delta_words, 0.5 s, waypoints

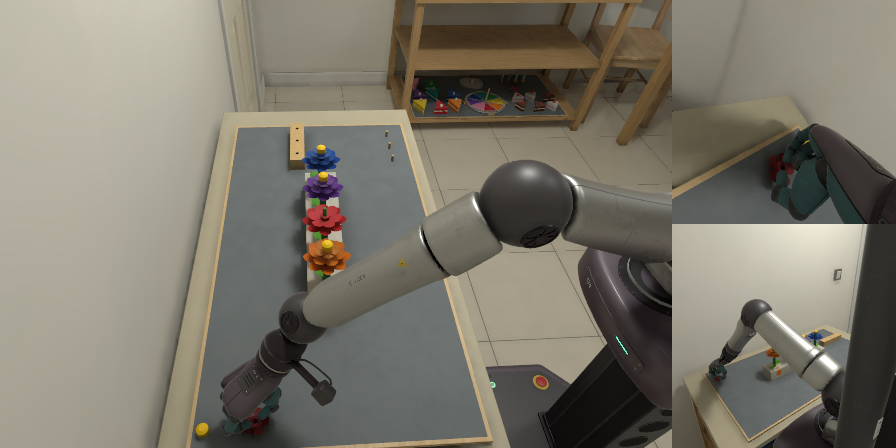R -123 797 301, 0 100 0, -83 0 -55, 5, tips 18 32 107, 18 60 108, 7 44 67, -9 41 60, -21 40 54. Base. Camera 819, 1 72 70, 100 -2 0

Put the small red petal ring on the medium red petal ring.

R right 12 up 89 away 45 cw 1 close 4t500501498i501497498m500500500r500500500l500499501 B500500500
